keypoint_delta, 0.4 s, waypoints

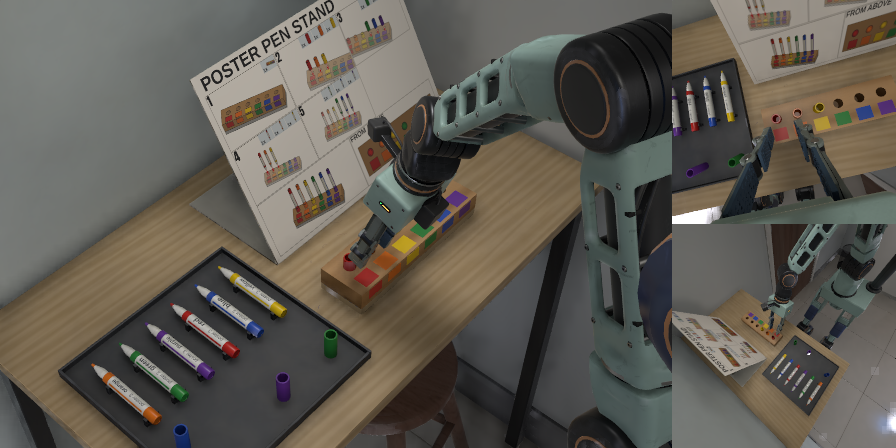R 54 964 899, -26 94 24, 66 -1 75, 38. Camera 1067, 0 72 70, 100 0 0

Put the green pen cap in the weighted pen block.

R449513385500500498500501498
